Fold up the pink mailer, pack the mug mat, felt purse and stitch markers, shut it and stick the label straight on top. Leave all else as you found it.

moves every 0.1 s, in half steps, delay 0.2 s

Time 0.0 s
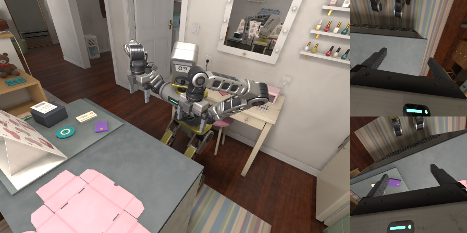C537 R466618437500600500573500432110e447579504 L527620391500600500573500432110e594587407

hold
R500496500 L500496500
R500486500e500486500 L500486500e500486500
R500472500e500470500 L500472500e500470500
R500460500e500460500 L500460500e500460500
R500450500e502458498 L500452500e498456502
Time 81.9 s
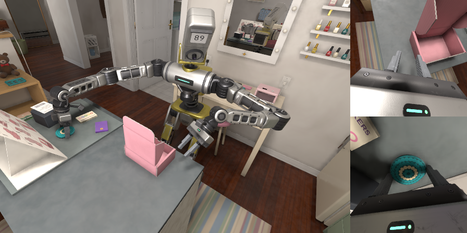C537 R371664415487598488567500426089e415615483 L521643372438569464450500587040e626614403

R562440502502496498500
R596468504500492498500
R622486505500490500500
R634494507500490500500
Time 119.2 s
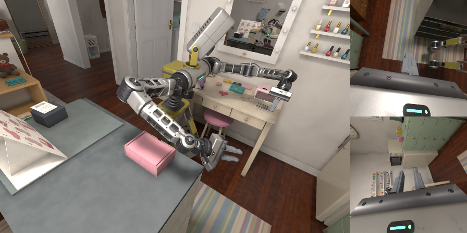C537 R572628360597526503476593473024e466585394 L651639457465582455421500562000e641613543

B447500499
B443500499
B439500499
L500500500 B436500500
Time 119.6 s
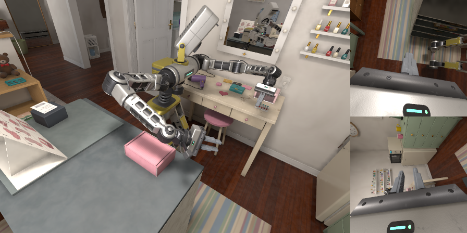C537 R554628371597526503476593473024e449585405 L633639469465582455421500562000e624613554

B433500500
B430500499
B428500499
B427500499
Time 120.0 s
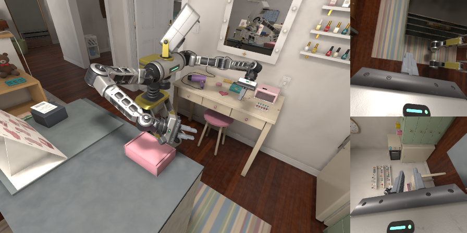C537 R530628387597526503476593473024e426585420 L610639484465582455421500562000e601613569

B426500499
B426500499
B426500499
B427500499
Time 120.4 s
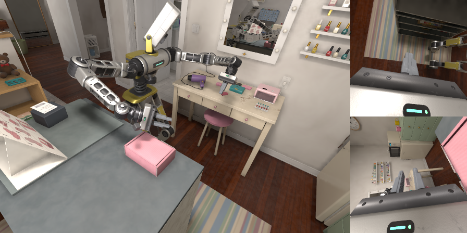C537 R503628404597526503476593473024e399585438 L583639501465582455422500562000e575613586

B427500499
B429500499
B431500499
B434500500
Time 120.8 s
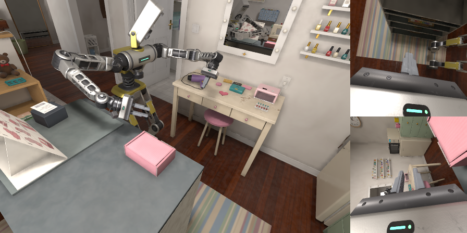C537 R476628421597526503476593473024e372585456 L557639518465582455422500562000e548613603

B437500500
B440500499
B444500499
B448500499
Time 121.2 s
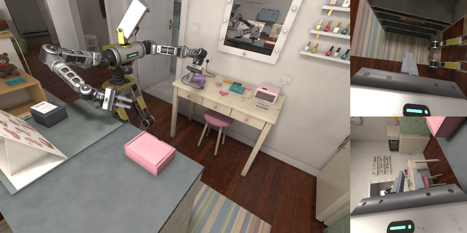C537 R453628437597526502476593473024e348585472 L533639534465582455422501562000e524613619

B453500500
B458500500
B464500500
B469500499
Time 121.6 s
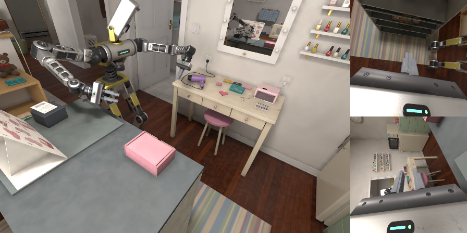C537 R434628449597526502476593473024e329585484 L515639546465582455422501562000e505613631

B474500499
B480500500
B487500500
B493500500
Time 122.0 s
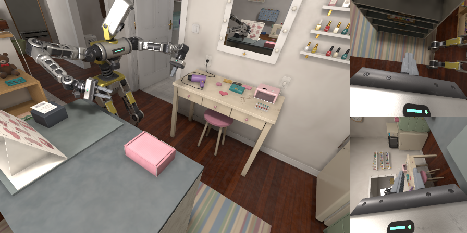C537 R423628456597526502476593474024e317585492 L504639553465582455422501563000e494613639

hold
hold
hold
hold
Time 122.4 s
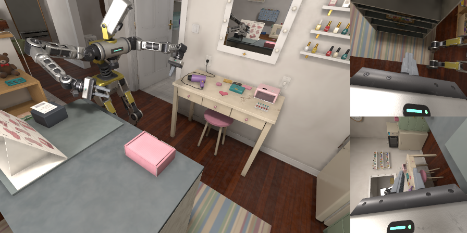C537 R421628458597526502476593474024e314585494 L502639554465582455422501563000e491613641

hold
R442502492504504502500
R385502482510508502500
R359498479512510502500
R359502479512510502500
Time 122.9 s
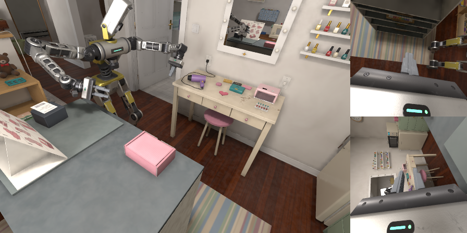C537 R417629457596527502474593475024e313583496 L502639554465582455422500563000e491613641

R361504479512508502500e484462543
R363504481512508502500
R365508487512508504500
R368510491512508504500
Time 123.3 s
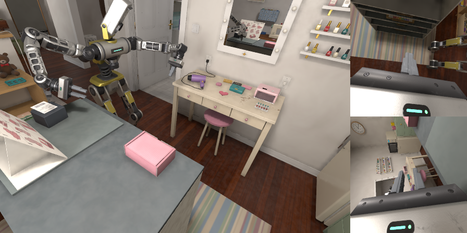C537 R387629453596527497472595485024e306574507 L502639554465582455422500563000e491613641

R370512497512508502500
R374516501512510502500
R376518503512510502500
R378520505512508502500
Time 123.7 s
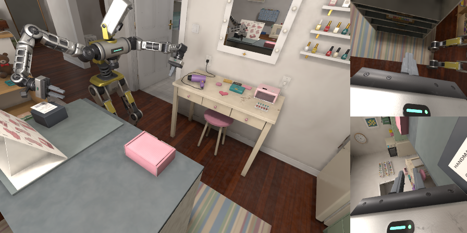C537 R359631451595529493470595496024e304572512 L502639554465582455422500563000e491613641

R378522509512508502500
R380524511510508502500e490532488
R382522511510508502500
R394520510510506502500
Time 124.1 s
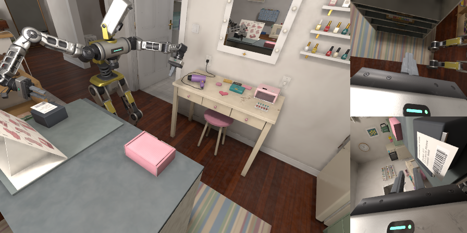C537 R332635452594531489469595506024e300576513 L502639554465582455422500563000e491613641

R432514507508504502500
R472508501
hold
hold
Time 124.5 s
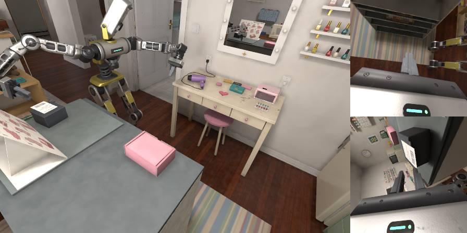C537 R311639454594533486469594514024e298584511 L502639554465582455422501563000e491613641

R500500500
hold
R502504500498500498500
R514526495491500482500
R530546489487500468500
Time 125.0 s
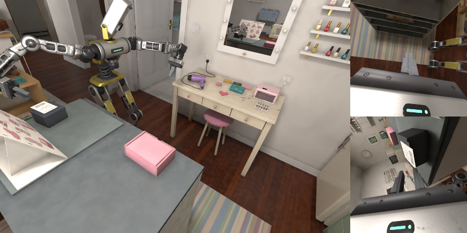C537 R311639454593533486469594514024e298585510 L502639554465582455422500563000e491613641

R537542485489500472500
R537524485493500484500
R537510485496500494500
R535506485
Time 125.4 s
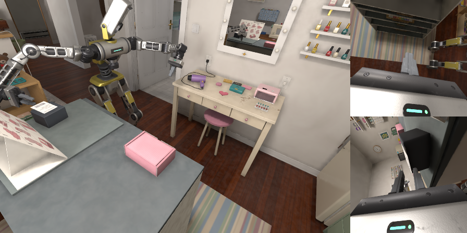C537 R317647451598515485486599507024e297595508 L502639554465582455422500563000e491613641

R522504491
R506500498
hold
hold
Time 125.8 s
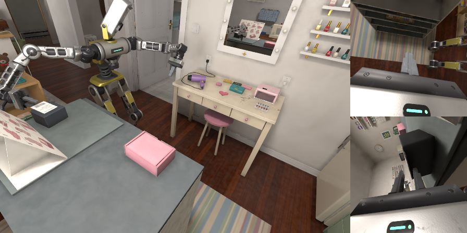C537 R323648449598513485487599506024e298596506 L502639554465582455422500563000e491613641

R500500500500500500476
hold
hold
hold
hold
